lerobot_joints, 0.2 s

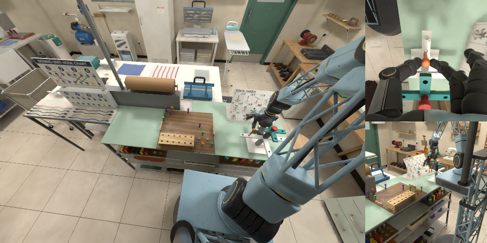R joints 31 26 9 124 -7 30 -19, 546 -202 1126, 2 1 -100, 100 3 2, 15, tips 0 -21 175, 30 95 176, 0 17 177, -30 95 176. Torso joints 705. Base. Camera 11 215 1847, 58 10 -81, 16 -99 0
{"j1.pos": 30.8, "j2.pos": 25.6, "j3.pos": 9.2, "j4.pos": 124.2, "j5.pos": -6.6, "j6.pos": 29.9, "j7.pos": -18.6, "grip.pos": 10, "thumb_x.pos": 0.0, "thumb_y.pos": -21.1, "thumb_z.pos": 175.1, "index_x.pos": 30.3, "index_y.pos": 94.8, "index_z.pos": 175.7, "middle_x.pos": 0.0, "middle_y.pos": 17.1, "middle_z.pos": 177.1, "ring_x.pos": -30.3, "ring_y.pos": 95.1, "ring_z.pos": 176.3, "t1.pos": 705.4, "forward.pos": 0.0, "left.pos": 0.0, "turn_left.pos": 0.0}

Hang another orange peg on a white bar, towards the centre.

{"j1.pos": 30.2, "j2.pos": 27.5, "j3.pos": 8.7, "j4.pos": 124.4, "j5.pos": -7.1, "j6.pos": 27.8, "j7.pos": -18.1, "grip.pos": 0, "thumb_x.pos": 0.0, "thumb_y.pos": -12.2, "thumb_z.pos": 172.2, "index_x.pos": 30.3, "index_y.pos": 94.9, "index_z.pos": 175.6, "middle_x.pos": 0.0, "middle_y.pos": 3.9, "middle_z.pos": 172.1, "ring_x.pos": -30.3, "ring_y.pos": 95.5, "ring_z.pos": 176.3, "t1.pos": 705.4, "forward.pos": 0.0, "left.pos": 0.0, "turn_left.pos": 0.0}
